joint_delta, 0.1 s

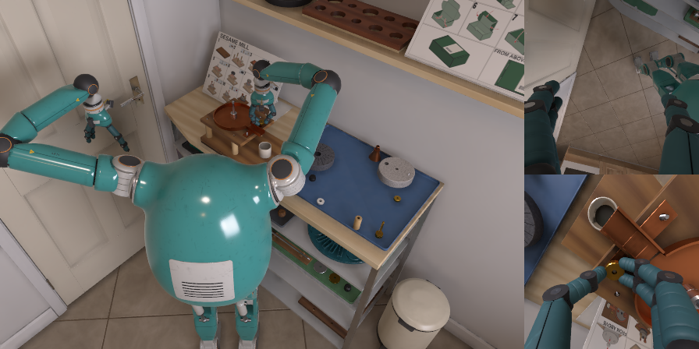R joints 120 54 -108 91 -62 72 138, 498 -155 146, 0 0 -100, -4 100 0, 14, tips 0 -15 145, 12 17 146, -12 16 146. L joints 80 121 -49 131 -57 94 -74, 251 378 240, 0 -1 -100, -35 -94 1, 126, tips 0 75 145, 12 -74 147, -12 -74 147. Torso joints 480. Base. Camera -797 -186 1198, 69 2 -73, 2 -100 0

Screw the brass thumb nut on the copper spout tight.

R507496486498509491608486t500527485i500478490m500479490 L499498499499499500501500 B500500500
